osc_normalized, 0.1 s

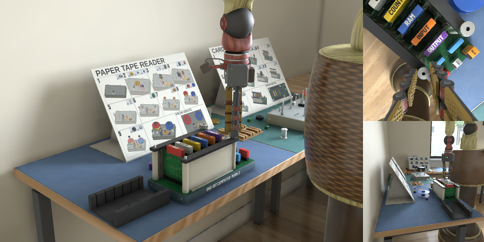R 350 160 147, 0 0 -100, 64 -77 0, 23. Base. Camera -224 1118 538, 59 -74 -32, -79 -62 -1

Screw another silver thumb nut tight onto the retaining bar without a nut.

[0.000, 0.000, 0.000, 0.000, 0.000, 0.000, 0.50, 0.000, 0.000, 0.000]
